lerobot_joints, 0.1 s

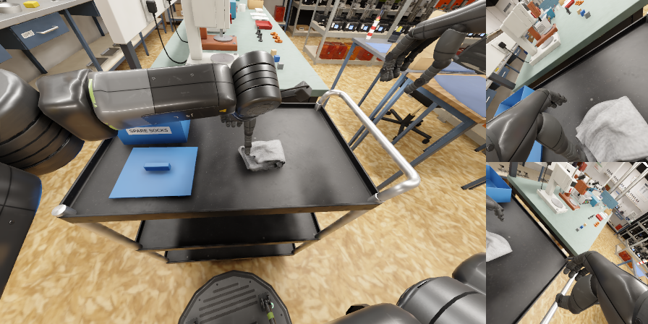R joints 150 82 -94 99 96 -97 14, 426 -451 1083, 0 0 -100, 100 9 0, 40, tips 15 19 124, 21 75 125, 4 74 126, -13 75 122, -28 77 109. L joints 114 -2 -87 88 -115 92 -91, 507 -130 913, 0 0 -100, -100 0 0, 96, tips 15 13 123, 21 -104 125, 4 -107 126, -12 -107 122, -28 -104 102. Torso joints 157. Base. Head -16 40. Camera 176 -26 1228, 59 -20 -78, -26 -96 5
{"right_j1.pos": 150.2, "right_j2.pos": 81.9, "right_j3.pos": -93.7, "right_j4.pos": 99.3, "right_j5.pos": 95.9, "right_j6.pos": -96.6, "right_j7.pos": 14.0, "right_grip.pos": 42, "right_thumb_x.pos": 15.2, "right_thumb_y.pos": 19.3, "right_thumb_z.pos": 124.4, "right_index_x.pos": 21.0, "right_index_y.pos": 74.7, "right_index_z.pos": 125.2, "right_middle_x.pos": 4.5, "right_middle_y.pos": 74.2, "right_middle_z.pos": 125.6, "right_ring_x.pos": -13.0, "right_ring_y.pos": 74.7, "right_ring_z.pos": 121.9, "right_little_x.pos": -27.7, "right_little_y.pos": 76.6, "right_little_z.pos": 109.2, "left_j1.pos": 113.5, "left_j2.pos": -2.2, "left_j3.pos": -87.4, "left_j4.pos": 88.4, "left_j5.pos": -115.2, "left_j6.pos": 92.3, "left_j7.pos": -90.6, "left_grip.pos": 100, "left_thumb_x.pos": 15.0, "left_thumb_y.pos": 12.6, "left_thumb_z.pos": 122.8, "left_index_x.pos": 21.0, "left_index_y.pos": -104.2, "left_index_z.pos": 124.7, "left_middle_x.pos": 4.0, "left_middle_y.pos": -106.5, "left_middle_z.pos": 125.7, "left_ring_x.pos": -12.2, "left_ring_y.pos": -106.5, "left_ring_z.pos": 121.6, "left_little_x.pos": -27.8, "left_little_y.pos": -104.2, "left_little_z.pos": 102.2, "t1.pos": 157.0, "forward.pos": 0.0, "left.pos": 0.0, "turn_left.pos": 0.0, "pan.pos": -15.6, "tilt.pos": 40.0}

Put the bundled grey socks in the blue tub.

{"right_j1.pos": 150.2, "right_j2.pos": 81.9, "right_j3.pos": -93.7, "right_j4.pos": 99.3, "right_j5.pos": 95.8, "right_j6.pos": -96.6, "right_j7.pos": 13.9, "right_grip.pos": 42, "right_thumb_x.pos": 15.1, "right_thumb_y.pos": 18.9, "right_thumb_z.pos": 124.3, "right_index_x.pos": 21.0, "right_index_y.pos": 74.5, "right_index_z.pos": 125.2, "right_middle_x.pos": 4.5, "right_middle_y.pos": 74.2, "right_middle_z.pos": 125.6, "right_ring_x.pos": -13.0, "right_ring_y.pos": 74.8, "right_ring_z.pos": 121.9, "right_little_x.pos": -27.6, "right_little_y.pos": 76.6, "right_little_z.pos": 109.1, "left_j1.pos": 117.6, "left_j2.pos": -4.5, "left_j3.pos": -87.6, "left_j4.pos": 88.2, "left_j5.pos": -111.1, "left_j6.pos": 92.9, "left_j7.pos": -88.3, "left_grip.pos": 100, "left_thumb_x.pos": 14.9, "left_thumb_y.pos": 12.7, "left_thumb_z.pos": 123.3, "left_index_x.pos": 21.0, "left_index_y.pos": -105.6, "left_index_z.pos": 124.6, "left_middle_x.pos": 4.0, "left_middle_y.pos": -106.7, "left_middle_z.pos": 125.6, "left_ring_x.pos": -12.2, "left_ring_y.pos": -106.7, "left_ring_z.pos": 121.5, "left_little_x.pos": -27.7, "left_little_y.pos": -104.5, "left_little_z.pos": 102.6, "t1.pos": 156.9, "forward.pos": 0.0, "left.pos": 0.0, "turn_left.pos": 0.0, "pan.pos": -15.6, "tilt.pos": 39.9}
